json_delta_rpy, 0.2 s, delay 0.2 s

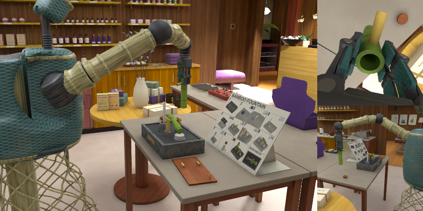R 844 66 273, 0 0 -100, -32 95 0, 37. Base. Camera -35 -1578 606, 38 89 -26, 92 -39 0

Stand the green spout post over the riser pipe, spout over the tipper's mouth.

{"arm": {"position": {"x": -27.7, "y": -25.3, "z": 19.9}, "rotation": {"roll": -0.2, "pitch": -0.2, "yaw": 8.2}, "grip": 0.28}}
